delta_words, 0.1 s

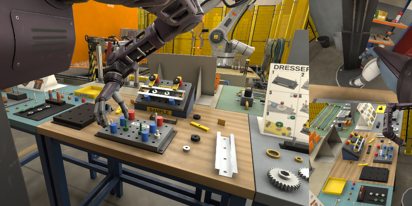R -110 239 507, 37 87 -32, -65 0 -76, 66, tips 13 0 104, 20 78 106, 5 78 105, -8 34 55, -18 33 50. Base. Camera 366, 1 34 94, 100 -2 0

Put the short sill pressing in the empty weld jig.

R down 15 near 1 open 1t500500500m500500500r500500500l500500500 B500500500
